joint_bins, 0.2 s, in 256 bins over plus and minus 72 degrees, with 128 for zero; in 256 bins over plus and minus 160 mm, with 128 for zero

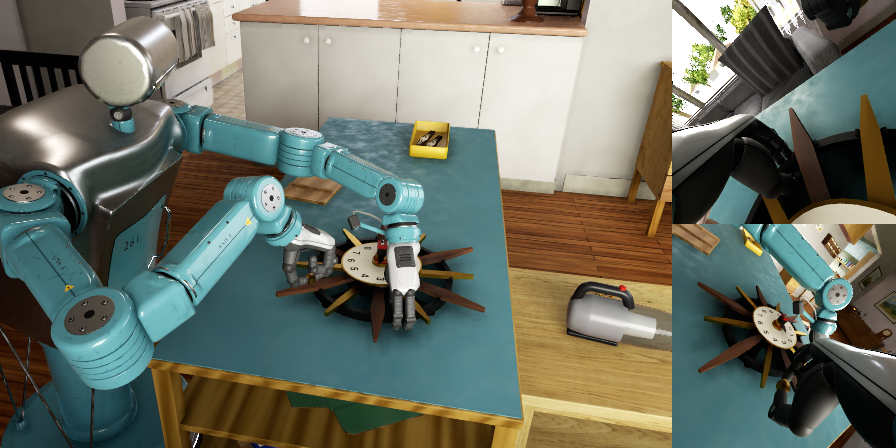R joints 103 43 -69 118 73 -73 29, 567 -93 103, 0 0 -100, 71 71 0, 4, tips 17 33 106, 18 59 108, 6 45 63. L joints 107 2 -83 43 101 -59 -37, 713 -35 15, 0 1 -100, -32 95 1, 25, tips 16 -27 124, 21 -66 125, 4 -66 125. Torso joints 58. Base. Camera 772 -893 655, -18 87 -47, 98 21 1

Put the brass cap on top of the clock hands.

128 128 128 128 128 128 128 0 128 128 128 128 128 128 128 128 128 129 128 128 128 128 127 129 65 128 128 128 128 128 128 128 128 128 128 128 128 128
